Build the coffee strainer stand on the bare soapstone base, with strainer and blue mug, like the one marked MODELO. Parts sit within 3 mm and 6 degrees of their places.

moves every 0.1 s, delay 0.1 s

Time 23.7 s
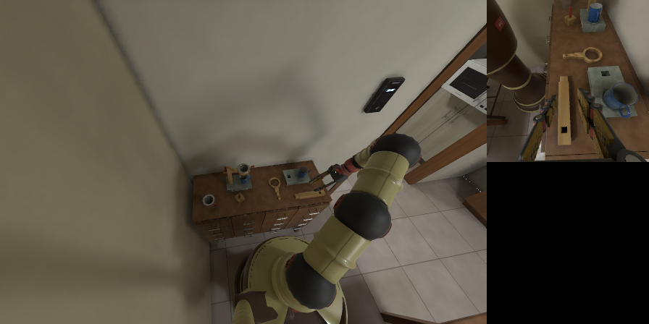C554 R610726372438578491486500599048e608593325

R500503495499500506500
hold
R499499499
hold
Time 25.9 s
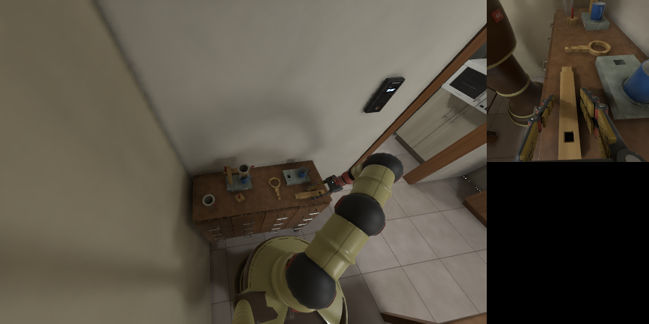C554 R610746369429569490487500599055e615615328

hold
hold
hold
hold
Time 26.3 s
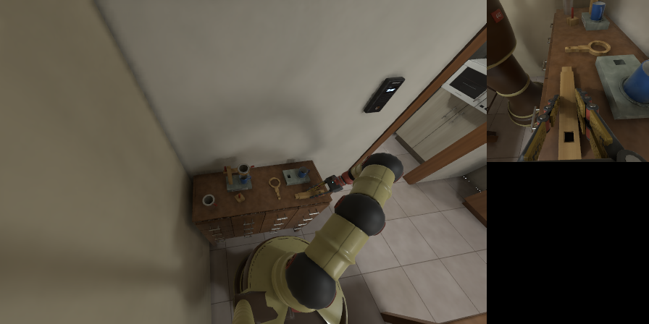C554 R610746369429569490487500599033e615615328

hold
hold
R499494499
R499487499
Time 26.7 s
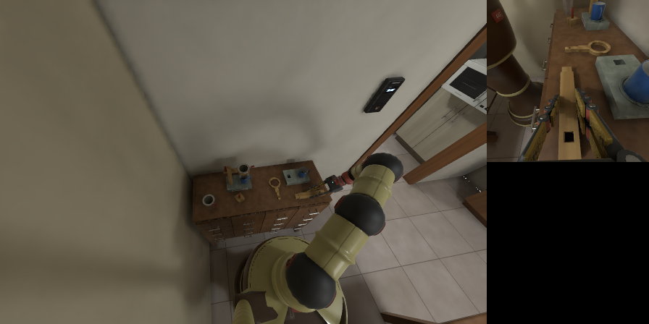C554 R610746369429569490487500599033e615615328

R499478499501500499500
R498470500501500497500
R494466503501500491500
R488467509502499483500
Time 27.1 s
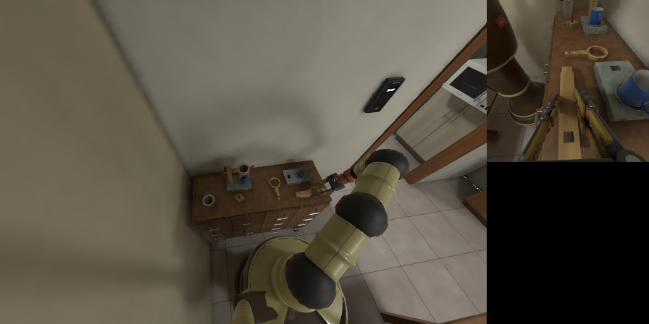C554 R609738369430571491487499599033e613607326

R480469515503499475500
R474472521503499469500
R472474523503499467500
R473478522503499470500
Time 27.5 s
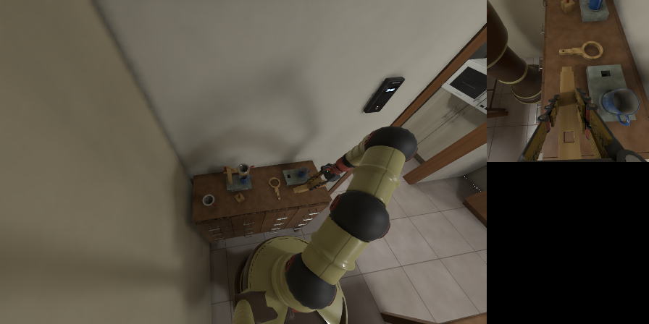C554 R602726376459591494487500599033e594580326

R476482520504499473500
R480486518503499477500
R483488516503500480500
R484490514503500482500
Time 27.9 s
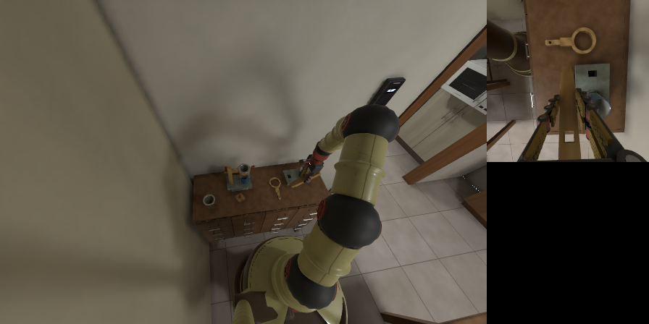C554 R593718385499600499486500599033e572566326

R484491513502500482500
R484491513502500482500
R483492513503499481500
R482493515503499479500
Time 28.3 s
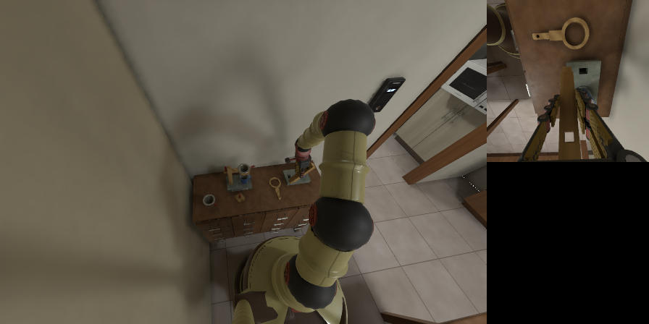C554 R585714391524597503486500599033e557564327

R482496515503500477500
R482500516504500475500
R485503515504499476500
R490504510503499482500
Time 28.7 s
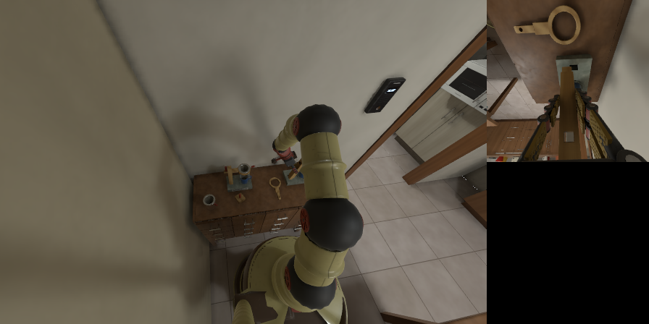C554 R577713398554584508486500599033e542571331

R496503505502500489500
R501501500501500495500
hold
hold
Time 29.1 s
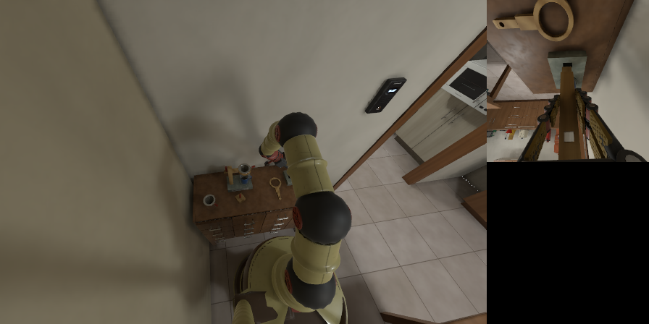C554 R575715401568572510485500599033e535579334

R501499499
hold
hold
R502499500
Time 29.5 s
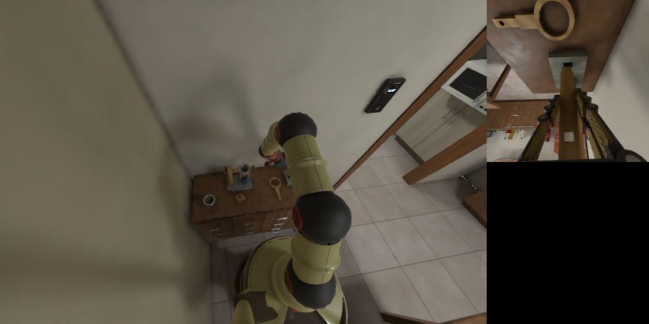C554 R575715401568572510485500599033e535579335

R502499499
hold
hold
hold
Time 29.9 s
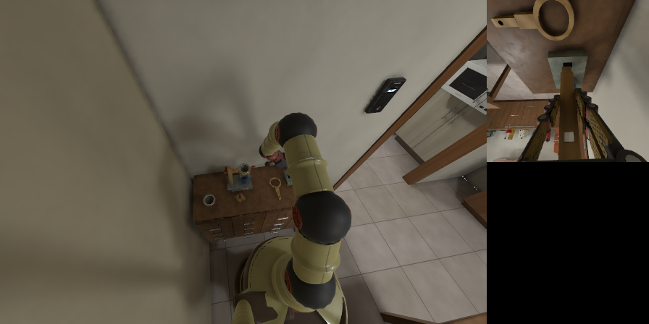C554 R575716401568572510485500599033e535579335

R498499500501500499500
R496500500
R496502499501500499500
R498504499
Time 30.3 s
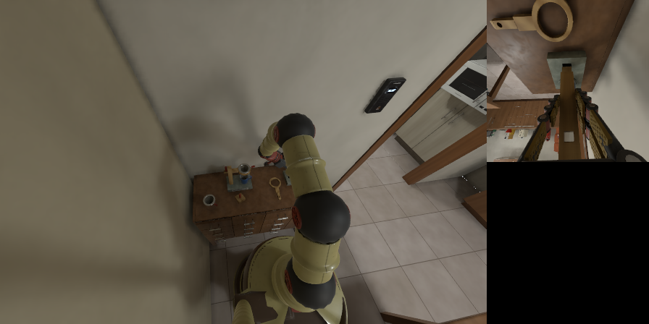C554 R574716401569572511485499599033e534580335

R500505499
R501505499
R501506498
R501507499
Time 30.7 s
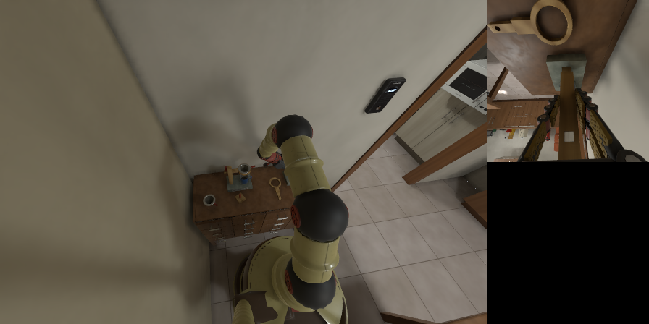C554 R573719402569571511485499599033e533582336

R501509499
R501508499
R501507499
R501505499
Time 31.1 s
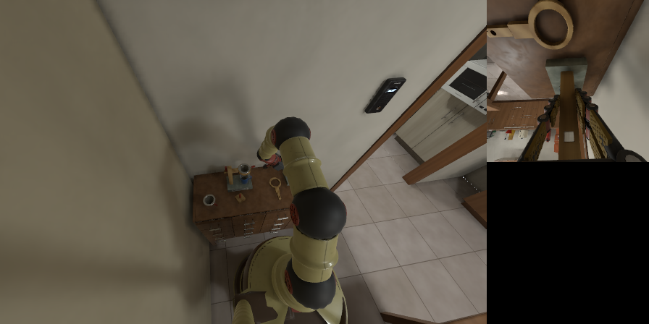C554 R573723401569571511485499599033e533585337

R501503499
hold
hold
R501502499500499501515
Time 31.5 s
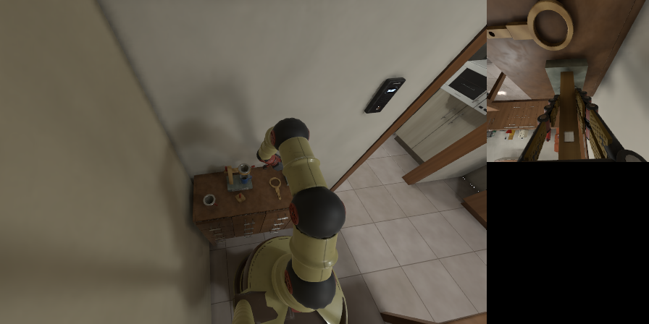C554 R573724402569571511485499599033e533586339

hold
hold
R502501499500500500500
hold
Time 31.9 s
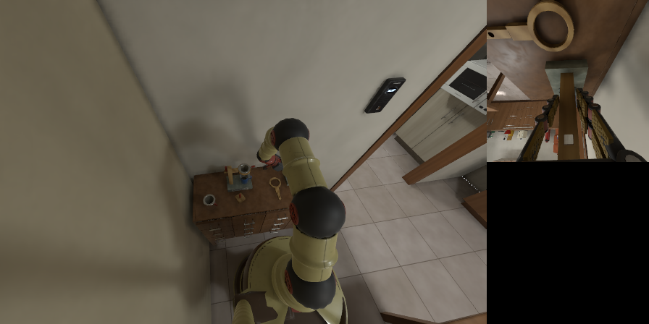C554 R573725402569571512485499599043e533587338

R501498498
hold
hold
hold
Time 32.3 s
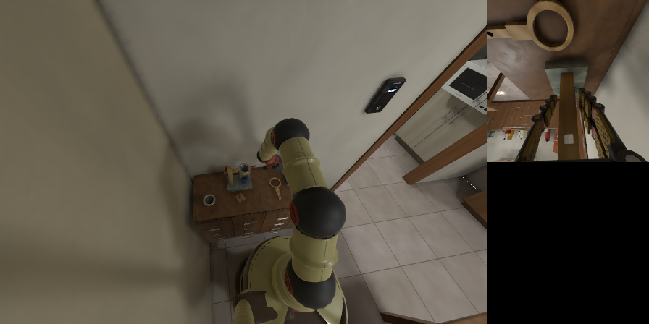C554 R573725402569571512485499599048e533587338

hold
hold
R501498499
R501497498
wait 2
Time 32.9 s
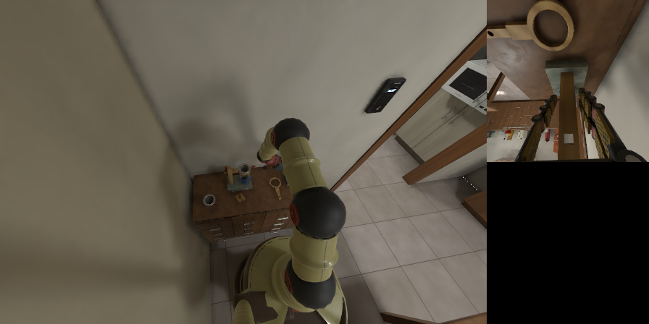C554 R573724401569571512485499599048e533586338

hold
R495493499
R489486498
R481477496
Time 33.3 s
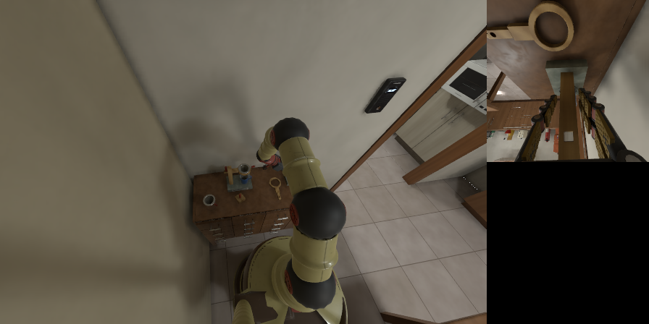C554 R572723401569571512485499599048e532586337

R476473494500501501500
R477480496499501507500
R481494498497501515483
R485510499495501523500
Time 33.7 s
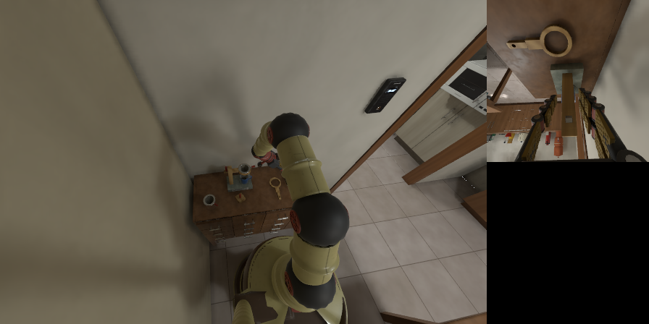C554 R562715400564576511485498599048e530578333

R486520500495500529500
R488524501496500529500
R490523502497500527500
R491523501497500525500
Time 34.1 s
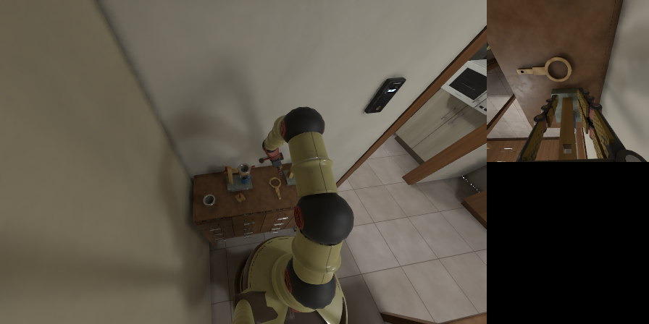C554 R555723400531595505485500599038e537574333

R493522501497500522500
R495518501498500517500
R497513501499501512500
R499506500500501507500
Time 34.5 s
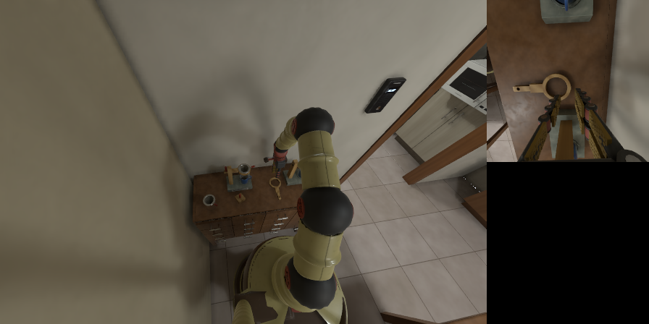C554 R552733400504600500485500599031e547578338

hold
hold
hold
R499507499
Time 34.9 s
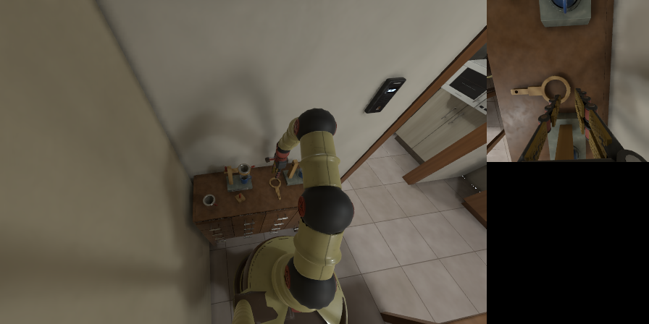C554 R552734401500600500486500599031e549579340

R498515499
R497523499
R498524501
R499522499
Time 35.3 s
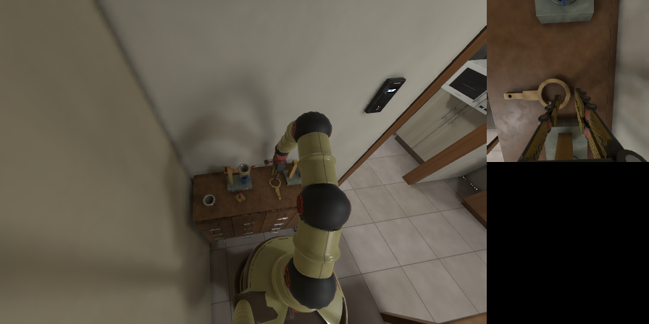C554 R551742401500600500486500599031e549584342

R500515499
R500507498
hold
hold
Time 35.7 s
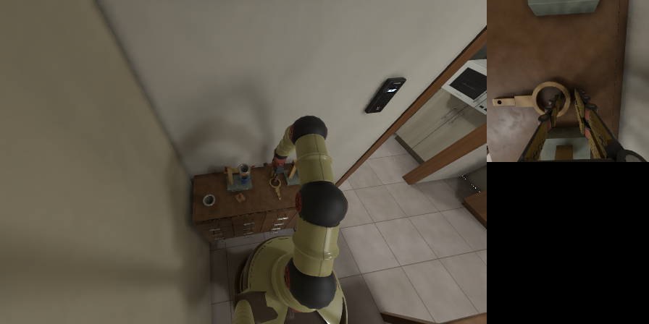C554 R551748401500600500486500599031e549590345

hold
R500499499500500500475
hold
hold
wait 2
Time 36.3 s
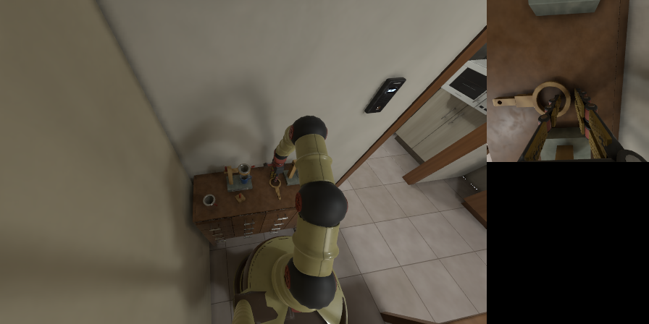C554 R551748401500600500486500599030e549590345

hold
hold
hold
hold
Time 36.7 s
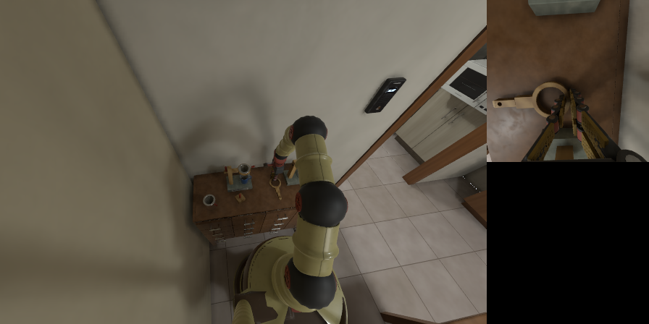C554 R551748401500600500486500599010e549590345

hold
hold
hold
R500497499
R500491499
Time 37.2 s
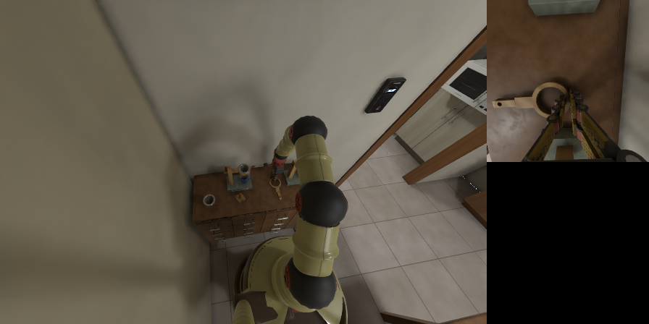C554 R551748401500600500486500599009e549590345

R501484499
R502475497500501500500
R504469493500502500500
R510465483500506500500
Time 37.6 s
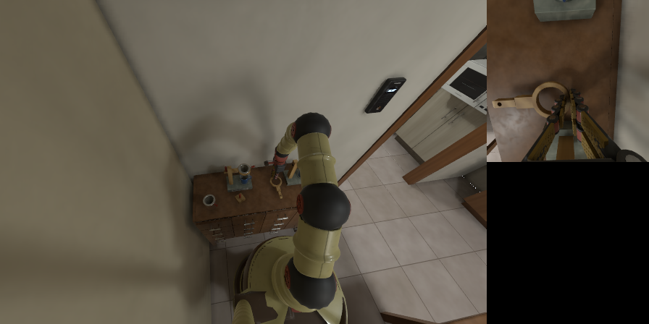C554 R552740400500600501487499599009e549585342

R518463474500511500500
R530462472499517500500
R540462473499521500500
R548465478499523501500
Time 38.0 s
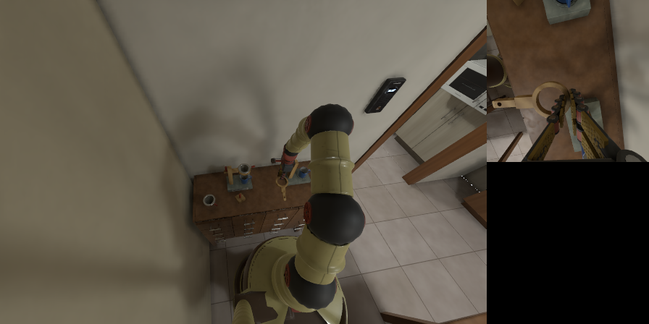C554 R562725390500600502506498600009e554571332

R553469483499525500500
R557473488499526500500
R558475492499527499500
R559477496499528499500
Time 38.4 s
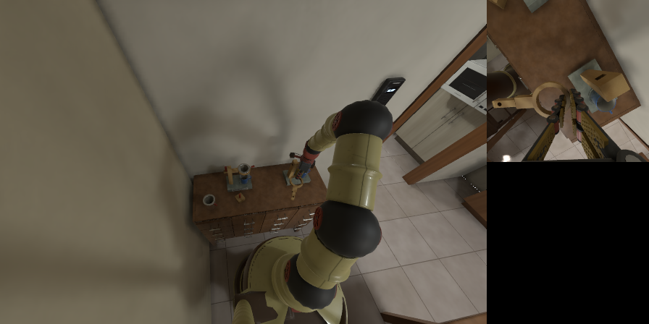C554 R584712384499600502542499591009e564561322

R560478500500529499500
R561481504500530499500
R561484510500531499500
R557488518500532499500
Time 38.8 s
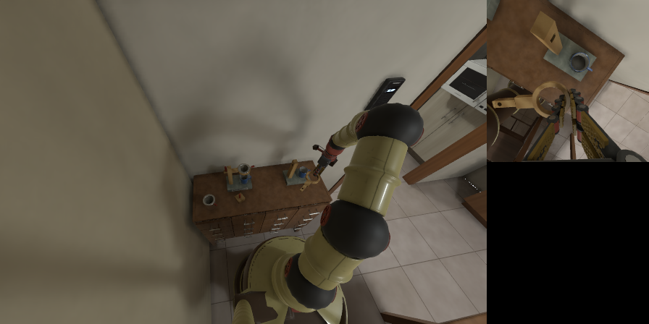C554 R610704385499600502577499564009e576560318

R551491525500532499500
R536496532500528499500
R519501536500522498500
R499504534501515498500
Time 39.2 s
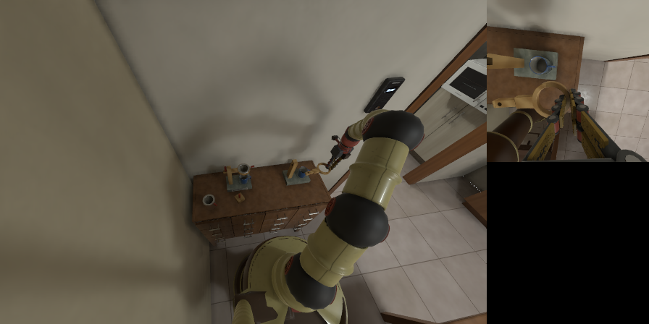C554 R629702396499600501597500525009e585568322

R485505528501509499500
R481503518
R483502510
R491500503501500500500
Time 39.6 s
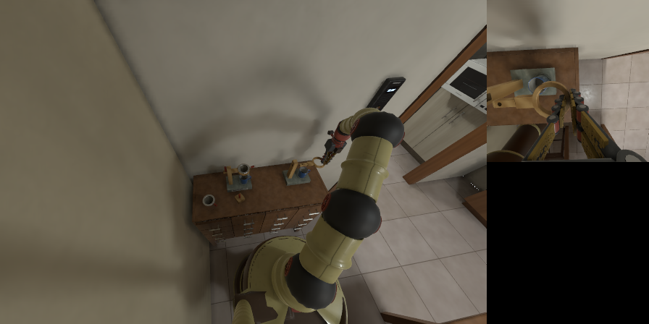C554 R624704407501600501599499514009e585574328

hold
hold
hold
hold
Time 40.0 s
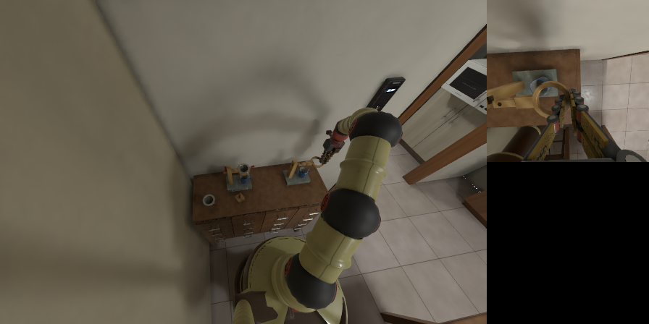C554 R623705408501600502599499514009e584575330

hold
R497498499
R496497499
hold
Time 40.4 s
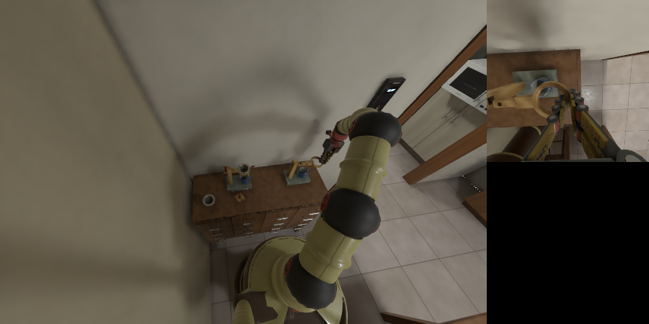C554 R623705408501600502599499514009e583575330

hold
hold
R497500500500501500500
R494501501499502500500
R491500500
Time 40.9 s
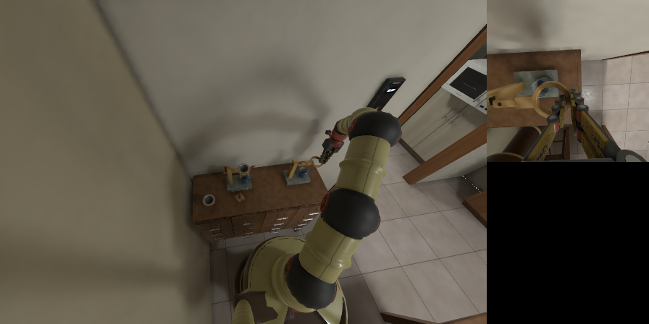C554 R622705408501600502599499513009e583575330

R489498499
R488498497
R489498497
R493498498
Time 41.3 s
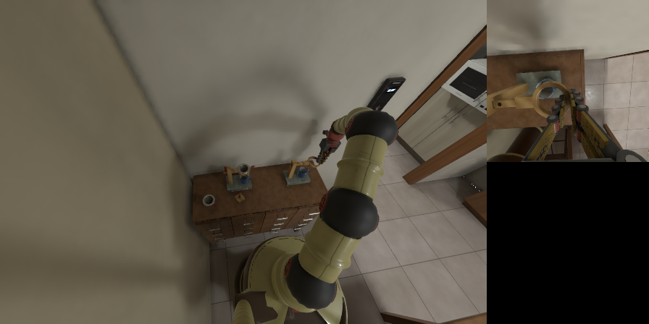C554 R618705408501600501599499512009e581574330

R497498499
hold
hold
hold
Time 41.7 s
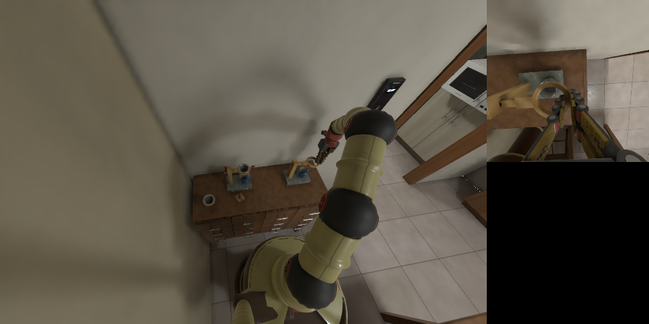C554 R616705408501600501599499512009e580574330

hold
R499497498
hold
R500498498
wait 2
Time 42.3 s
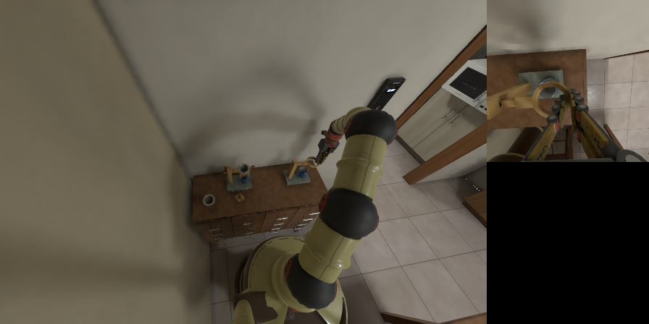C554 R617705408501600501599499512009e580574330

hold
R493497498
R487497497
R483496496501500499500
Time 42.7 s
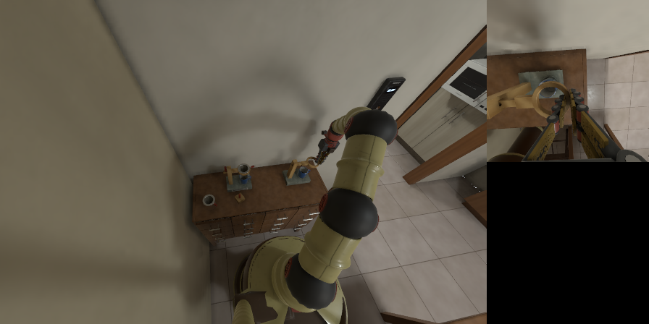C554 R616705408501600501599499512009e580573330

R482496496
R483497496500500499500
R486498497
R494499499500500502500
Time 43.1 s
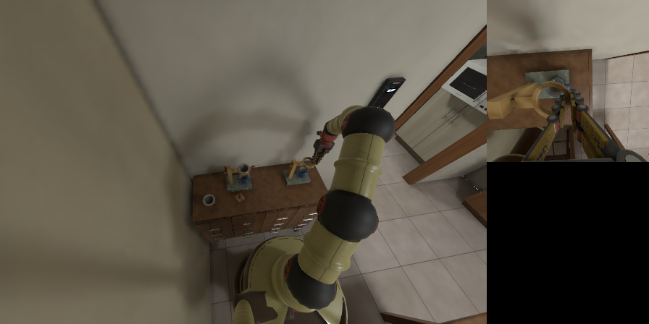C554 R609705407503600502599497512009e576570329

R500501499500500504500
R503503499499500505500
R503503499500500504516
R501500499500500502500
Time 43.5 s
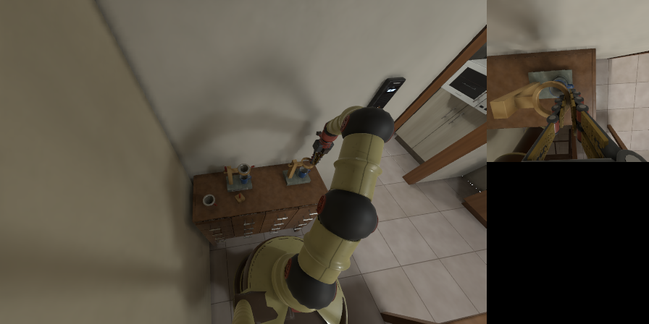C554 R608706407498600501599501512009e577572330

hold
hold
hold
hold
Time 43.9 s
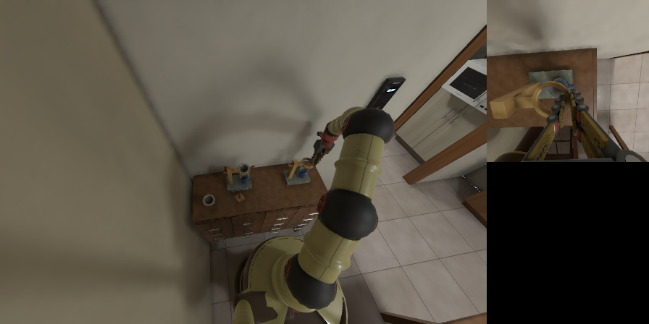C554 R609707407497600501599503512011e578572330

R500499499
hold
hold
hold
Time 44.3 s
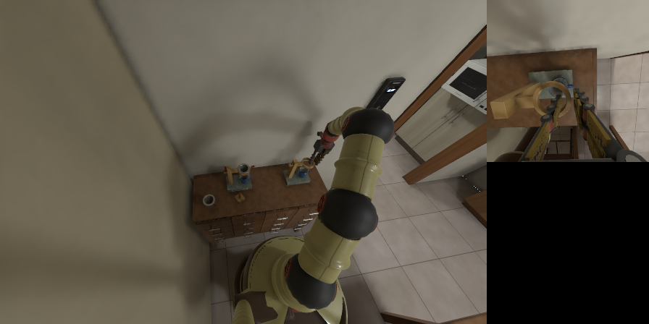C554 R609707407497600501599503512025e578573330

R499490498
R499481498
R498469498
R496462496500500500509
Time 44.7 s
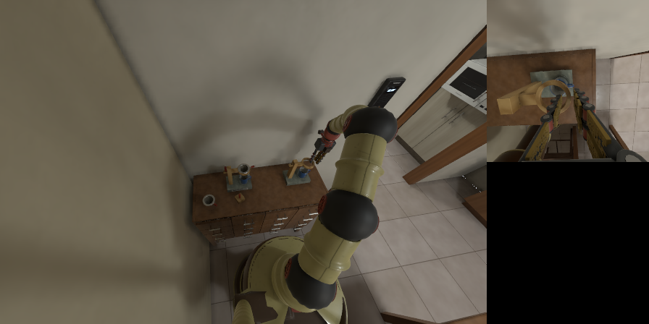C554 R609702406497600501599503512025e577571329

R489462492500499500500
R480469487500497500500
R469481484500493500500
R461492482499489500500
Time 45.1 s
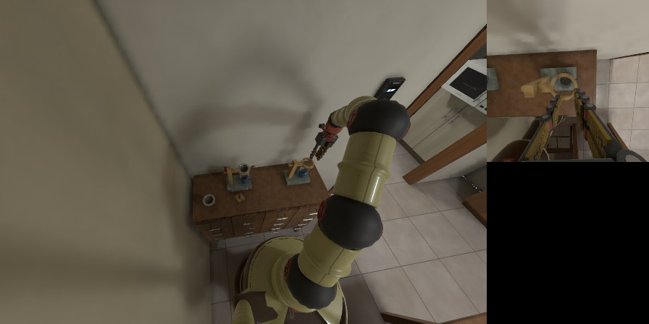C554 R603688403497600501599503516031e573561322

R450501480499485500500
R442505477500484499500
R438508476500484499500
R437510475500484500500
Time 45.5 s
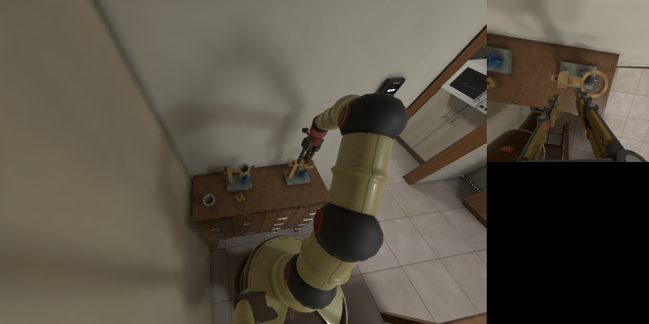C554 R581689394499600501593501537034e562554316

R438512476500484500500
R439513477500485500500
R439514477499486501500
R440515478499487501500
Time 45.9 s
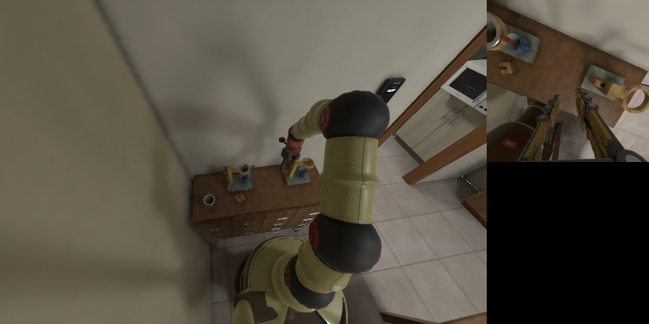C554 R554695385500600500582500557034e550550313

R440516478500488500500
R440517478500489500500
R440518477500489501500
R441520478500490501500
